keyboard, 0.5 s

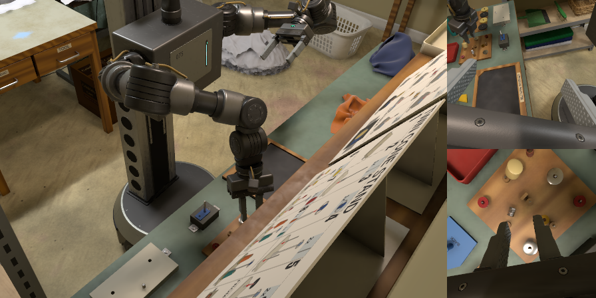R 107 880 692, 10 93 -35, -96 -1 -28, 30. L 190 672 1146, -58 48 -66, -55 36 75, 110. Base. Camera 980, 3 68 73, 100 -4 0

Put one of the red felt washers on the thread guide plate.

R> d60 f9 s25 q20
